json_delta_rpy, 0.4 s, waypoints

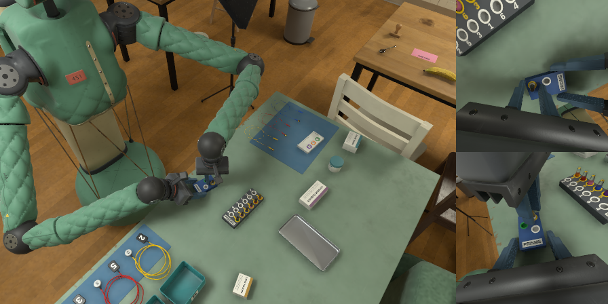R 721 35 18, 17 77 -62, 98 -22 0, 59. L 744 88 33, 0 0 -100, -69 -73 0, 28. Camera 1232 -351 1064, -42 44 -79, 72 70 1

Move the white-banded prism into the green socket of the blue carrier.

{"right": {"position": {"x": 0.4, "y": 0.6, "z": -0.8}, "rotation": {"roll": 0.1, "pitch": 0.0, "yaw": 0.0}, "grip": 0.13}, "left": {"position": {"x": -0.1, "y": 0.1, "z": 0.1}, "grip": 0.23}}
